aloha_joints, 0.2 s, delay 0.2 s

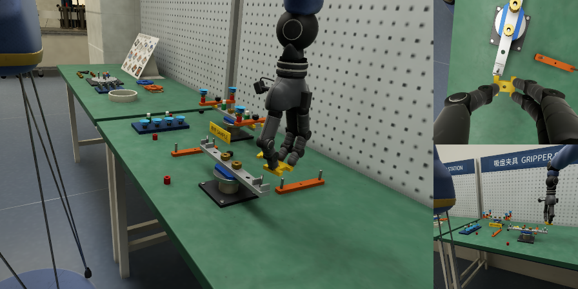R joints 93 77 -106 113 -77 -6 112, 596 -562 164, 2 -2 -100, 97 23 1, 24, tips 0 -24 177, 15 23 178, -15 22 179. Torso joints 836. Base. Camera 152 -1046 446, 46 80 -38, 88 -48 6
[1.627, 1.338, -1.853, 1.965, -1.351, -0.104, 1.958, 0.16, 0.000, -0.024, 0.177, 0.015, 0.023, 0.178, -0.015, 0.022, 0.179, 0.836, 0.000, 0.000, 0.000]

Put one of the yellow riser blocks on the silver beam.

[1.646, 1.346, -1.877, 2.033, -1.358, -0.105, 2.208, 0.06, 0.000, -0.007, 0.170, 0.015, 0.011, 0.174, -0.015, 0.008, 0.174, 0.836, 0.000, 0.000, 0.000]
